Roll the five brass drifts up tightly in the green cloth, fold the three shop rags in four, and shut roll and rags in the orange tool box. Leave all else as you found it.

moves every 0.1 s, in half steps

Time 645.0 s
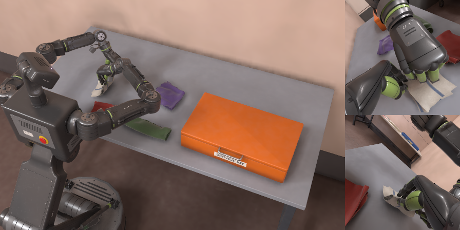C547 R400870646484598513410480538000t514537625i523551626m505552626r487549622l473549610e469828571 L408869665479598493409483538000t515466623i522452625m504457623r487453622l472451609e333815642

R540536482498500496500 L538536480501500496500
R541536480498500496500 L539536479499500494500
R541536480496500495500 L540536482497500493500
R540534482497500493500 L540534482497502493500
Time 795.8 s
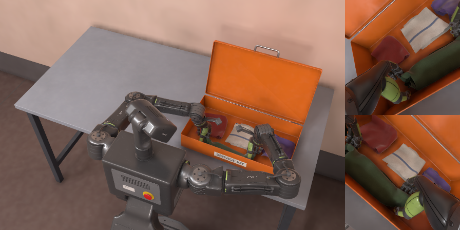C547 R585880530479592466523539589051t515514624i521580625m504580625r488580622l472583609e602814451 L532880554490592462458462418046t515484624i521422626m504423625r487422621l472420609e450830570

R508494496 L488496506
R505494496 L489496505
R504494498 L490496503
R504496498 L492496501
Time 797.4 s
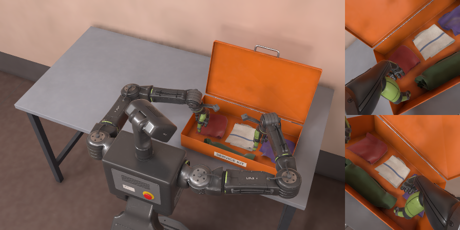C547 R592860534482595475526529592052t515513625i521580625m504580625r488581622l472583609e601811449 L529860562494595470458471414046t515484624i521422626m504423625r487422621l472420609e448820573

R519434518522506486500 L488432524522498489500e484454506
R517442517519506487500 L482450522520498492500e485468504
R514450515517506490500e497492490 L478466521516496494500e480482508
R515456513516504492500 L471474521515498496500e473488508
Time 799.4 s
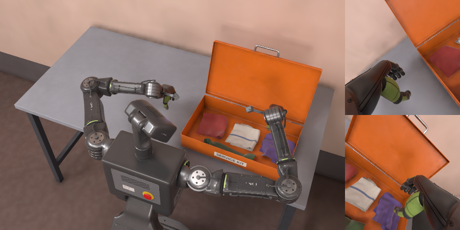C547 R605835544505599513538486592052t515513625i521580625m504580625r488581622l472583609e600810443 L490844585506600507463508408046t515484624i521422626m504423625r487422621l472420609e403811575

B500495500
B501487500
B502477500
B503467499
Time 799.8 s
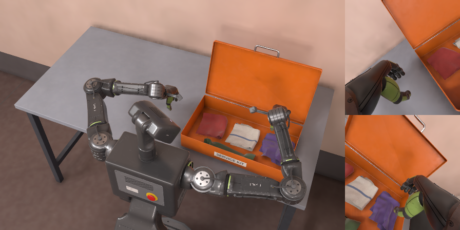C547 R609834543506599512538486592052t515513625i521580625m504580625r488581622l472583609e605810441 L494844584507600506463509408046t515484624i521422626m504423625r487422621l472420609e408811573

B504458499
L505498496 B504452499
B504447499
B505443499
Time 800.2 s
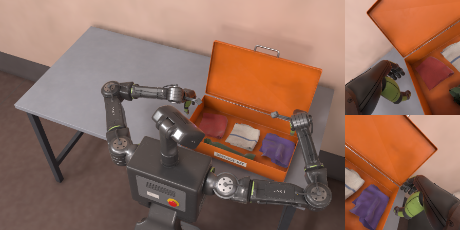C547 R630835536506599512538486591052t515513625i521580625m504580625r488581622l472583609e625810435 L515844578507600506462508408046t515484624i521422626m504423625r487422621l472420609e428811568

B505440499
B505440499
B505441499
B505444499
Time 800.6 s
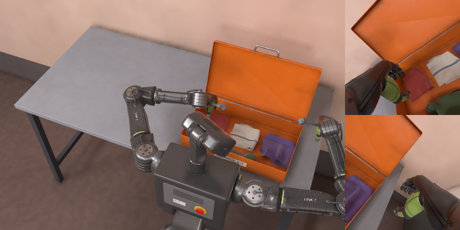C547 R658835527505599513538486591052t515513625i521580625m504580625r488581622l472583609e649810427 L543844569506600506462508408046t515484624i521422626m504423625r487422621l472420609e453811560

B504447499
B503453499
B503461500
B503470500
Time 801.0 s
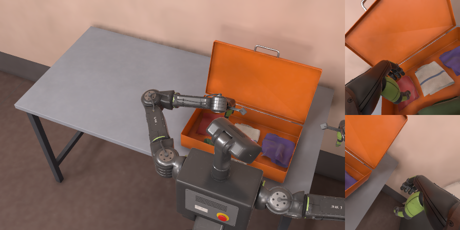C547 R675835521505599513539486591052t515513625i521580625m504580625r488581622l472583609e669810420 L560844563506600507462508408046t515484624i521422626m504423625r487422621l472420609e472811554

B502478500
B501488500
hold
hold
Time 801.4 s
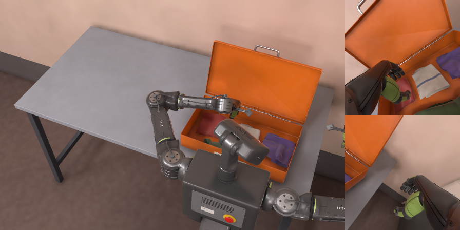C547 R680834520506599513538486591052t515513625i521580625m504580625r488581622l472583609e675810419 L566844562506600506462508408046t515484624i521422626m504423625r487422621l472420609e478812552

hold
hold
hold
hold
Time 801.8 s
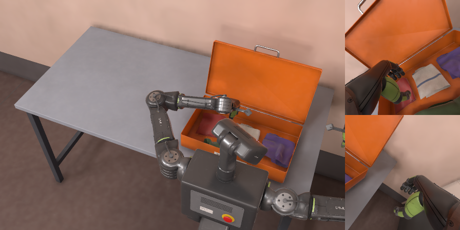C547 R681835519506599513538486591052t515513625i521580625m504580625r488581622l472583609e675810418 L566844562506600506462508408046t515484624i521422626m504423625r487422621l472420609e478811552

hold
hold
R486498502500492500500t500506500i500495500m500495500r500495500l500496500 L496498499500506500500t500495500i500506499m500504500r500505500l500506500
R475502504500484500500t500513500i500488500m500488500r500488500l500489500 L496498499500512500500m500505500
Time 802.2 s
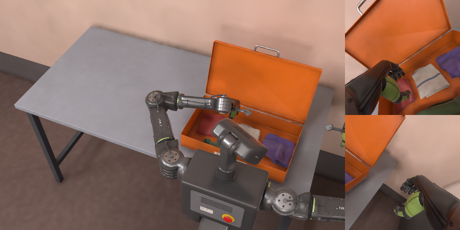C547 R679835520505599513535486593046t515516625i521577625m504578625r488578622l472581609e675810418 L566844562506600506459508409042t515482624i521425625m504425625r487425622l472423609e478812552

R462504505497476500500t500513500i500488500m500488500r500488500l500489500 L494498498500520500500t500495500i500506500r500505500l500506500
R453506508497468500500t500504500i500498500m500499500r500494500l500494500 L492498497498526499500t500496500m500504500r500503500
R448508512497464500500t501515496i500492498m500496499r500496500l500495500 L491500499498528499500t500492499i500504500m500502500
R446510511497464500500t500504499i500496500m500498500 L493500500498528499500t500498500i500501500m500502500
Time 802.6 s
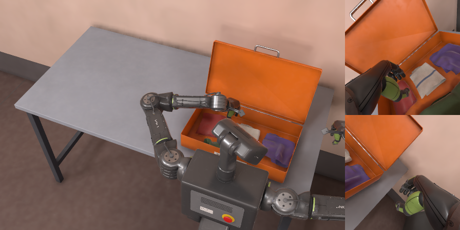C547 R669837522502599511512489599023t516531623i521567625m504570625r488568622l472570610e675810420 L564845562507600504443508418030t515475624i521430625m504429625r487429621l472427609e472813551

R446510511497466500500t501517495i500489498m500493499 L493502500497530500500t500491499i500506499m500503500
R446510511496466502500t499495502i500501501m500498501 L494500498500530500500t500502501i500499500m500501500
R444512510496464502500t500506499i500496499m500497499 L493500500500528500500
R446512511497464500500t499490502i500505501m500501500 L493502500498528499500m500499500
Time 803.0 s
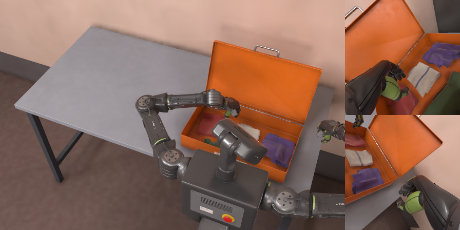C547 R658840525498600509486491599014t515535623i521562625m504565625r488567622l472569610e676809424 L564845562507600502426507433029t515475624i521430625m504430625r487429621l472427609e467815549

R446512511497464500500t500494501 L493502500498528499500
R443514511496466502500i500504501m500501501e502492528 L494502498498528499500
R443514511496466502500t500497501e500486534 L494502498498528499500t500501500
R443514511497464500500 L494502501498528499500
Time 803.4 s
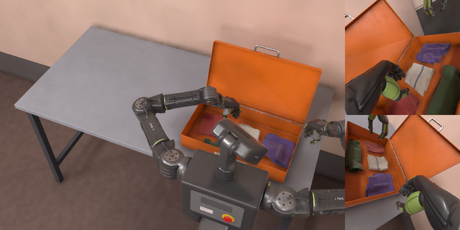C547 R646843527496600505461493592024t515528624i521566625m504566625r488567622l472569610e676807431 L563846562508600499414506450031t515476625i521430625m504430625r487429621l472427609e464817548

R443514511499464502500 L494502501499528502500
R443516511497466500500 L494502501499528502500
R443516511497466500500 L496502499498530499500e494502498
R440516512497464500500 L494504501500532500500
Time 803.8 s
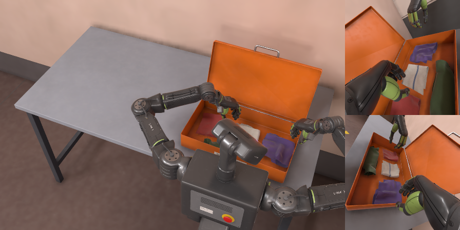C547 R634847530495600502438495578024t515527624i521566625m504566625r488567622l472569610e676807440 L562847562507600496405505470032t515477625i521430625m504430625r487429621l472427609e463818547

R436516511498464499500 L496504499500534500500
R430514512498464499500e490492559 L496506499499536502500
R430516512498466499500 L496508499500534503500
R432520513497466498500 L496508499500534503500
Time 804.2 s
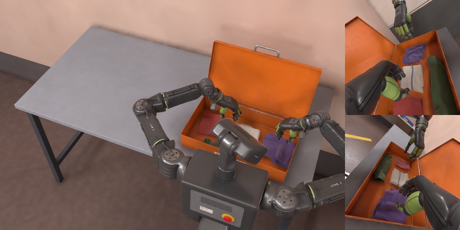C547 R619851533496600499419497559024t515527624i521566625m504566625r488567622l472569610e674806452 L561849562504600495400504496032t515477625i521430625m504430625r487429621l472427609e464820548

R439524511498464496500 L496510499499536502500
R446526511500466497500 L497508500499536502500
R460534508500470500500 L498506499502534501500
R472544505500476500500 L500506497502532501500
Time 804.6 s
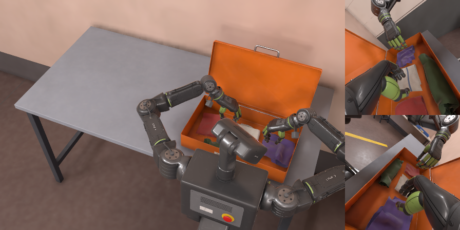C547 R609858536498600497407499538024t515527624i521566625m504566625r488567622l472569610e670809465 L561851562501600494402503522032t515477625i521430625m504430625r487429621l472427609e468822550

R482550502500482500500e489522529 L500506497500526500500
R489554502500488500500e493516517 L501502498500520500500
R493546500500492500500e495516511 L500500500500516500500
R497534498e497520508 L500502497500512500500e514498505
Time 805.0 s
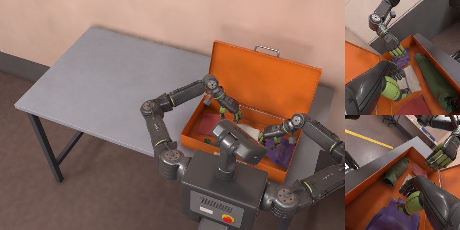C547 R607869536498600497405499530024t515527624i521566625m504566625r488567622l472569610e668813469 L561852562500600494407503536032t515477625i521430625m504430625r487429621l472427609e472824551

R498514499500498500500 L500496497
hold
hold
hold
hold
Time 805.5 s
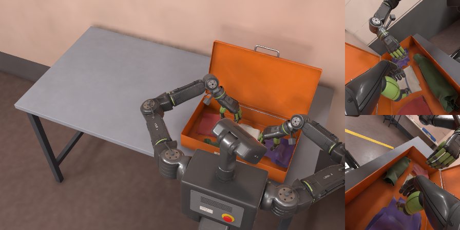C547 R607871536498600496404499529024t515527624i521566625m504566625r488567622l472569610e668814470 L561852562501600494407503537032t515477625i521430625m504430625r487429621l472427609e472823551

hold
hold
R501498498
hold
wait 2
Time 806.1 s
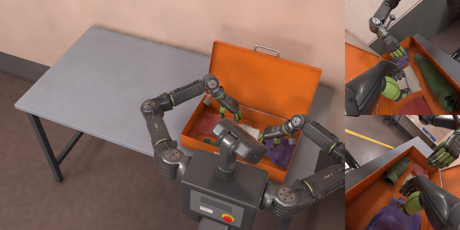C547 R607871536498600496404499529024t515527624i521566625m504566625r488567622l472569610e668814469 L561852562501600494407503537032t515477625i521430625m504430625r487429621l472427609e472823551

R500502500499500494500
R503508502495502489500
R504514505490502483500
R505518506487504476500
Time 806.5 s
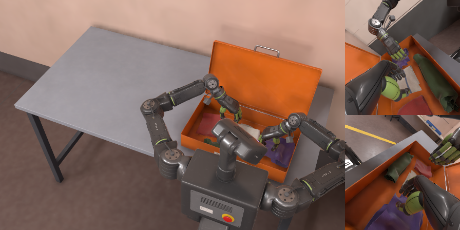C547 R608873537508599491405510530024t515527624i521566625m504566625r488567622l472569610e666813473 L561852562500600494407503537032t515477625i521430625m504430625r487429621l472427609e472823551

R505520506487504474500
R501520506487504476500
R500522503489504480500
R500522500492502484500
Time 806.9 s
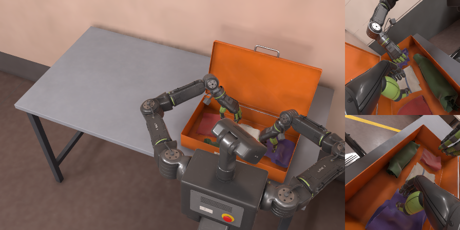C547 R609878538523595481409528531024t515527624i521566625m504566625r488567622l472569610e661811480 L561852562501600494407503537032t515477625i521430625m504430625r487429621l472427609e472823551

R498522499
R498522499500500497500e493504510
R500518497
R500514497
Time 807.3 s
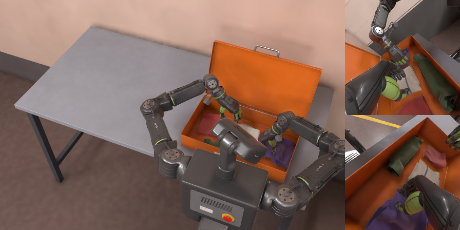C547 R609883538526595480410531531024t515527624i521566625m504566625r488567622l472569610e659811483 L561852562501600494407503537032t515477625i521430625m504430625r487429621l472427609e472823551

R500514497
R501508498
R498504499
R501502498
Rm500502501r500501500
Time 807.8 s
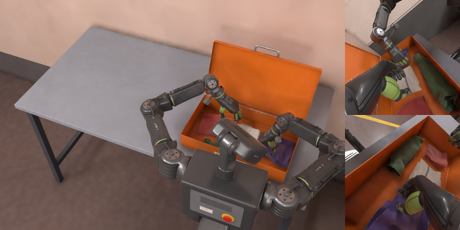C547 R609884538525595481410530531023t515527624i521566625m504565625r488566622l472569610e659812483 L561852562501600494407503537032t515477625i521430625m504430625r487429621l472427609e472823551

hold
Rm500503501r500502500
R500500497503500500500
R501500496507500497500m499504501
R501500496511500495500
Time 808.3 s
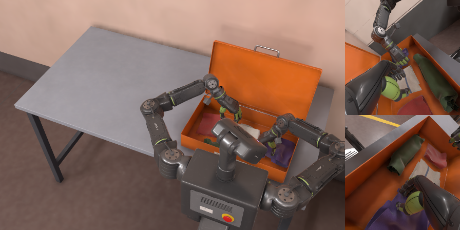C547 R609884538526595484410530532024t515527624i521566625m504565625r488568622l472569610e660812482 L561852562501600494407503537032t515477625i521430625m504430625r487429621l472427609e472823551

R499498494515500493500
R499498494516500492500r500499500
R499498494515500493500m500503502
R499498494513500495500
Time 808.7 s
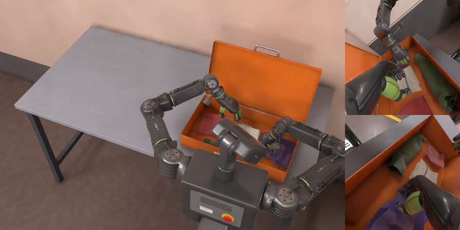C547 R609884537531595494412531535025t515527624i521566625m504568626r488567622l472569610e662810479 L561852562501600494407503537032t515477625i521430625m504430625r487429621l472427609e472823551

R499498494513500495500
R497500498e498488499
R494500498m500501500e498494503
R490498500e494498508
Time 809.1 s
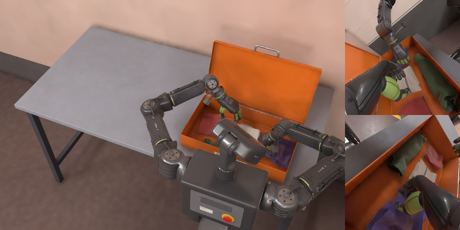C547 R608884537533594498412531537024t515527624i521566625m504568626r488567622l472569610e662808478 L561852562501600494407503537032t515477625i521430625m504430625r487429621l472427609e472823551

R487498501m500501500
R486500502m500499499
R483498503
R485498504
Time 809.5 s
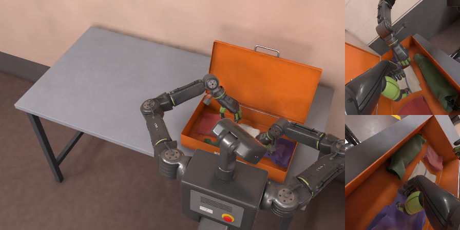C547 R605884538533594498412531537024t515527624i521565625m504567625r488567622l472569610e661808481 L561852562501600494407503537032t515477625i521430625m504430625r487429621l472427609e472823551

R486498502i500502500m500499500
R490498500
R493498500
R496498499i500502501
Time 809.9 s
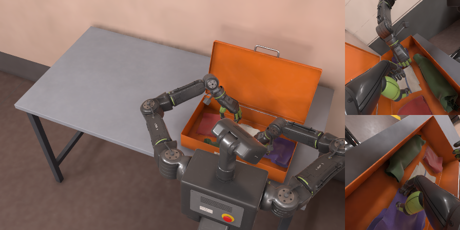C547 R603884539533594498412531537024t515527624i521566625m504566625r488567622l472569610e659808482 L561852562501600494407503537032t515477625i521430625m504430625r487429621l472427609e472823551

hold
hold
hold
R501500498502500504500
R503500500503500510500
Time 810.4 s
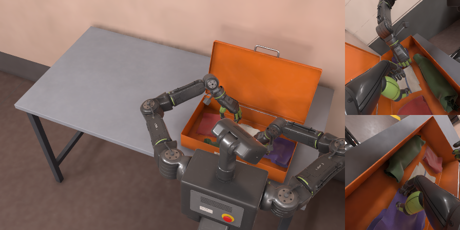C547 R603884539532595499412530537023t515527624i521565625m504566625r488567622l472569610e660809482 L561852562501600494407503537032t515477625i521430625m504430625r487429621l472427609e472823551

R504502498504498515500i500503500
R504502498505498518500
R504502498503500520500
R503502500502500521500
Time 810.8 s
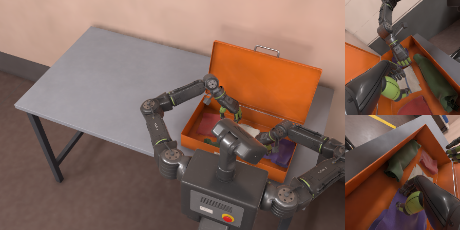C547 R604885539522598502409520537024t515527624i521566625m504566625r488567622l472569610e664813477 L561852562501600494407503537032t515477625i521430625m504430625r487429621l472427609e472823551

R503502500505498521500i500503501
R504502498505498521500
R502502497505498518500
R502502497502498514500
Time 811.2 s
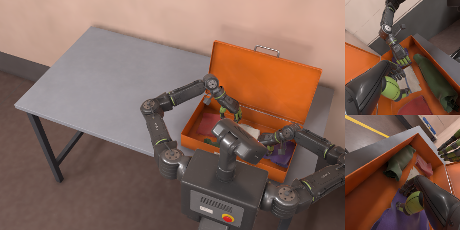C547 R604885539505600505407503536024t515527624i521566625m504566625r488567622l472569610e667819472 L561852562501600494407503537032t515477625i521430625m504430625r487429621l472427609e472823551

R501502498502500511500
R500502497501500508500i501502500
Ri501500500
Ri500498500
